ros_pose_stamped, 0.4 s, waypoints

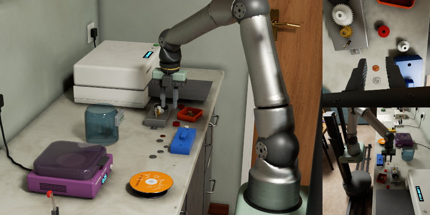R 405 -315 95, 1 -1 -100, -100 2 -1, 30. Camera 77 1369 752, 19 -91 -36, -98 -21 1
pose: {position: {x: 0.4049, y: -0.3152, z: 0.0955}, orientation: {x: 0.699, y: -0.715, z: 0.004, w: 0.000}}
gripper: {position: 0.0298}

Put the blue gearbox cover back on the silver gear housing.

pose: {position: {x: 0.3333, y: -0.2089, z: 0.0762}, orientation: {x: 0.708, y: -0.707, z: 0.001, w: -0.001}}
